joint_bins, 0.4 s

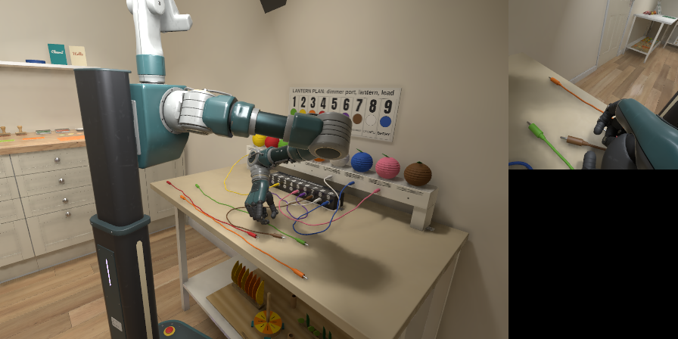R joints 71 73 -108 133 -95 105 76, 197 -324 40, -1 -45 -89, -100 1 0, 14, tips 17 26 106, 17 67 108, 7 44 74, -10 40 66, -21 39 60. Torso joints 701. Base. Camera -493 -642 442, 84 47 -29, 49 -87 2

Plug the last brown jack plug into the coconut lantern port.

125 133 125 127 121 125 123 30 128 130 127 128 126 127 128 128 128 128 128 128 128 128 128 128 128 128 128
